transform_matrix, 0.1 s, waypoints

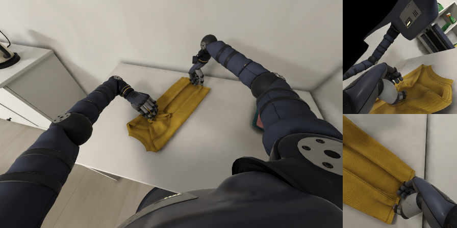R 598 -391 28, -41 -23 -88, 77 44 -47, 26, tips 15 26 124, 21 68 125, 4 67 125, -13 67 121, -28 70 109. L 465 -57 44, -53 -34 -78, 66 42 -63, 27, tips 15 -26 124, 21 -67 125, 4 -68 125, -12 -68 122, -28 -70 109. Base. Head -22 54. Camera 117 -28 535, 54 -22 -81, -37 -93 0
right matrix: -0.491 0.768 -0.410 0.598 0.871 0.435 -0.228 -0.391 0.003 -0.469 -0.883 0.028; gripper: 0.026; thumb: 0.015 0.026 0.124; index: 0.021 0.068 0.125; middle: 0.004 0.067 0.125; ring: -0.013 0.067 0.121; little: -0.028 0.070 0.109
left matrix: -0.537 0.655 -0.531 0.465 0.843 0.416 -0.340 -0.057 -0.002 -0.631 -0.776 0.044; gripper: 0.027; thumb: 0.015 -0.026 0.124; index: 0.021 -0.067 0.125; middle: 0.004 -0.068 0.125; ring: -0.012 -0.068 0.122; little: -0.028 -0.070 0.109
base: 0.000 0.000 0.000
head: -0.381 0.950

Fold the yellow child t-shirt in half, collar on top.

right matrix: -0.492 0.772 -0.402 0.606 0.871 0.436 -0.228 -0.383 0.000 -0.462 -0.887 0.033; gripper: 0.027; index: 0.021 0.067 0.125; ring: -0.013 0.068 0.121; little: -0.028 0.069 0.109
left matrix: -0.601 0.646 -0.471 0.473 0.799 0.487 -0.352 -0.053 0.002 -0.588 -0.809 0.046; index: 0.021 -0.068 0.125
base: 0.000 0.000 0.001
head: -0.378 0.950
